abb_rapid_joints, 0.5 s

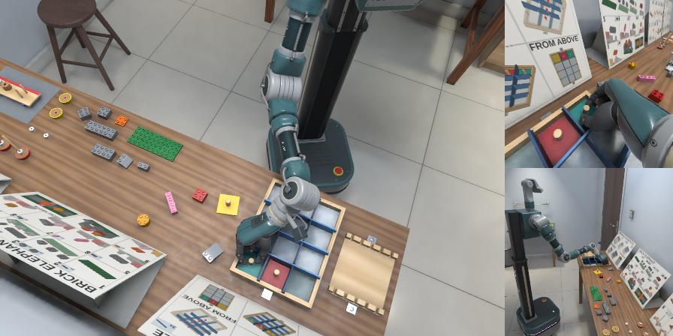R joints 21 15 -6 75 -28 -73 108, 625 -365 26, 49 -7 -87, -3 -100 6, 9, tips 15 29 124, 15 65 126, 7 42 71, -10 40 66, -22 39 57. Torso joints 739. Base. Camera 816 -410 901, -46 7 -89, 9 100 3
MoveAbsJ [21.2,14.8,-5.8,75.0,-28.3,-72.9,107.6], vmax, fine, tool0;
g_MoveTo 9.1;
Set_thumb [15.2,29.5,124.2];
Set_index [15.4,64.9,125.9];
Set_middle [6.7,42.4,71.0];
Set_ring [-9.9,39.7,66.4];
Set_little [-21.6,39.0,57.2];
Set_torso [739.3];
Set_base [0.0,0.0,0.0];

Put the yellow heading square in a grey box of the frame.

MoveAbsJ [21.1,15.1,-5.3,78.2,-27.4,-75.2,105.4], vmax, fine, tool0;
g_MoveTo 10.0;
Set_thumb [15.1,28.1,124.2];
Set_index [15.3,65.4,125.9];
Set_middle [6.7,43.4,73.8];
Set_ring [-9.9,39.8,66.2];
Set_little [-21.6,39.0,59.3];
